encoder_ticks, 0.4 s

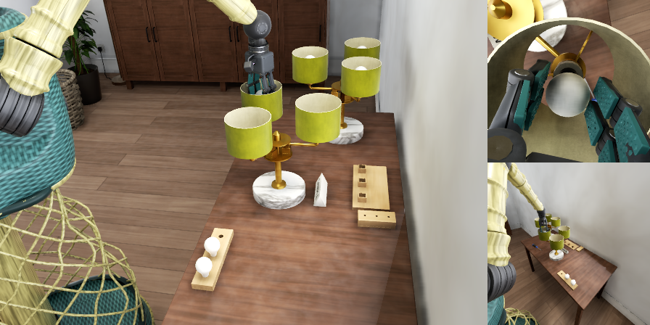R joints 138 -13 -3 96 17 -43 157, 791 -137 316, 1 0 -100, -29 96 0, 52. Torso joints 689. Base. Camera 144 -1369 937, 35 77 -53, 89 -46 -7
3622,1899,2010,3139,2245,1557,3833,52,689,0,0,2048

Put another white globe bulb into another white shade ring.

3628,1899,2009,3140,2245,1551,3833,57,689,0,0,2048
